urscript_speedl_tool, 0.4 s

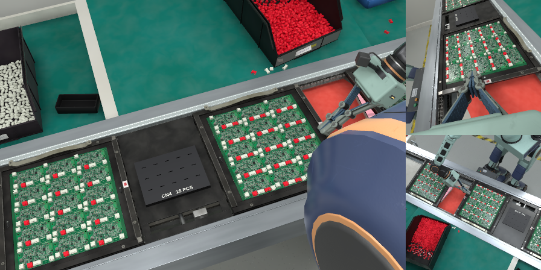R 245 824 666, -66 72 -21, -31 -1 95, 0. Base. Camera 898, -4 78 62, 100 6 0

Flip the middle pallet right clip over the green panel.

speedl(in_tool([-0.012, -0.015, 0.005, 0.00, 0.02, 0.00]), a=5)
rq_move(255)
set_base([0.000, 0.000, 0.000])
